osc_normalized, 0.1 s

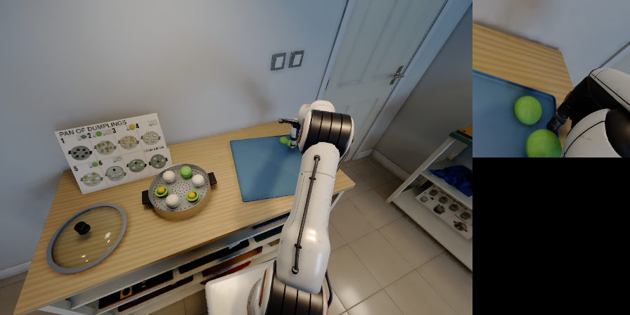R 728 -414 61, 0 0 -100, 87 -49 0, 29, tips 21 30 176, 21 101 178, 9 62 98, -14 58 87, -30 57 79. Base. Camera 21 130 749, 69 -20 -70, -29 -96 0

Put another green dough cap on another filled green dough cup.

[-0.020, 0.108, 0.095, 0.000, -0.002, 0.040, 0.79, 0.000, 0.000, 0.000, 0.000, 0.000, 0.000, 0.000, 0.000, 0.000, 0.000, 0.000, 0.000, 0.000, 0.000, 0.000, 0.000, 0.000, 0.000]
